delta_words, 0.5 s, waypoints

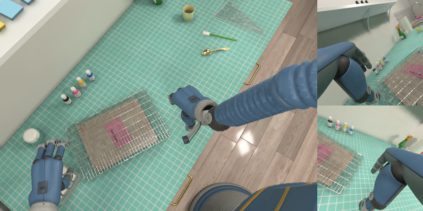R 57 983 350, -5 100 0, -48 -2 88, 74, tips 26 7 198, 26 144 200, 10 70 117, -19 65 104. L -414 959 157, -9 84 53, 13 53 -84, 90, tips 27 -17 198, 37 -133 200, 7 -133 200, -22 -134 194. Camera 2073, -4 93 37, 100 4 0

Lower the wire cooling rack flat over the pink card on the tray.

R right 31 up 22 near 10 tipright 1 close 1t500500500i500500500r500500500 L right 19 up 24 near 22 cw 1 tipright 1 close 1t500500500i500500500m500500500r500500500
